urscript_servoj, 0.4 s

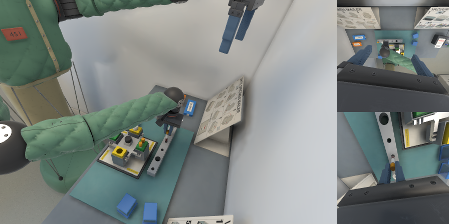R joints 77 9 -93 84 -103 84 -27, 762 188 123, 0 0 -100, -97 -23 0, 13. L joints 105 29 -81 73 98 -109 46, 912 159 609, 0 0 -100, 0 -100 0, 110. Torso joints 753. Base. Camera 1001 -279 740, -35 64 -68, 82 56 11
servoj([1.3464, 0.1509, -1.6220, 1.4676, -1.7983, 1.4633, -0.4701]) # right
rq_move(224) # right
servoj([1.8328, 0.5020, -1.4077, 1.2696, 1.7041, -1.9027, 0.8083]) # left
rq_move(0) # left
set_torso([0.753])
set_base([0.000, 0.000, 0.0000])

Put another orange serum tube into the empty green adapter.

servoj([1.4249, 0.2408, -1.5679, 1.6670, -1.7281, 1.5527, -0.3785]) # right
rq_move(232) # right
set_base([0.000, 0.000, 0.0002])
